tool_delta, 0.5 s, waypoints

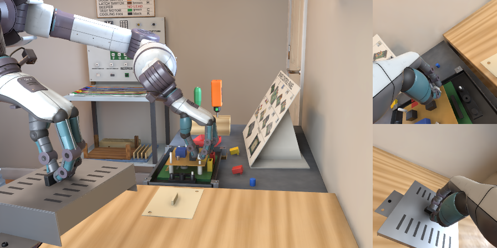R -223 245 671, 6 100 -2, 87 -7 -49, 4, tips 21 48 153, 33 72 154, 9 73 154. L 30 394 1188, 4 100 0, -99 4 16, 3, tips 22 -45 153, 35 -68 155, 9 -68 154. Base. Camera 448, -1 25 97, 100 2 0

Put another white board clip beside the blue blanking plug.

R500500499501500498496t503529488i497484493m499488495 L543434507499500500497t501484495i497508497m499508497 B500500500
